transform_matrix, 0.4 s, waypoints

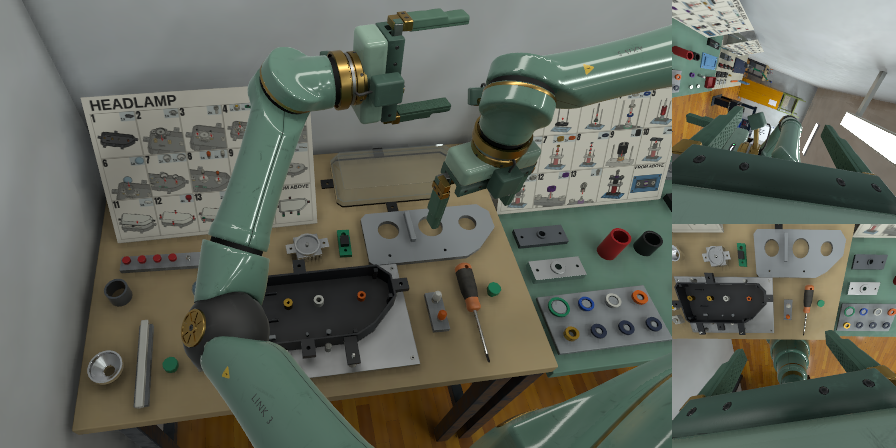R 409 -46 335, 0 0 -100, 0 -100 0, 110. L 521 -27 504, -10 -99 -1, 14 -3 99, 110. Base. Camera 89 314 902, 52 -24 -82, -37 -93 4
right matrix: 1.000 0.000 -0.001 0.409 0.000 -1.000 0.000 -0.046 -0.001 0.000 -1.000 0.335; gripper: 0.110
left matrix: 0.986 0.136 -0.099 0.521 -0.097 -0.026 -0.995 -0.027 -0.138 0.990 -0.013 0.504; gripper: 0.110
base: 0.000 0.000 0.000

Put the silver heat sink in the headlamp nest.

left matrix: 0.989 0.006 0.147 0.573 0.134 -0.450 -0.883 0.049 0.060 0.893 -0.445 0.524
